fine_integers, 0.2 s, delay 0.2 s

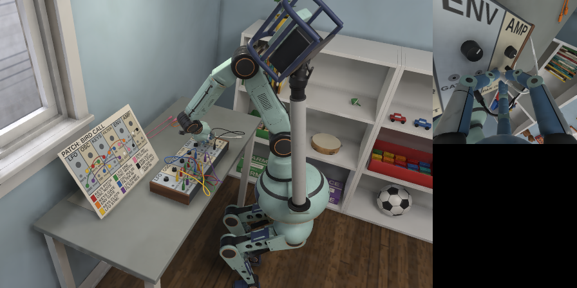R 296 -144 829, -29 -64 -71, -34 -62 70, 12, tips 0 -19 148, 11 3 146, -11 2 146. Base. Camera 155 1247 1787, 6 -81 -58, -99 -12 7
29583,-14393,82919,22977,-5614,-1765,1180,0,-1886,14791,1140,260,14636,-1088,242,14604,0,0,0

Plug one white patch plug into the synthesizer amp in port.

29706,-14246,82432,22979,-5617,-1757,0,0,-1813,14801,-550,-135,13760,582,-191,13677,1,-1,0
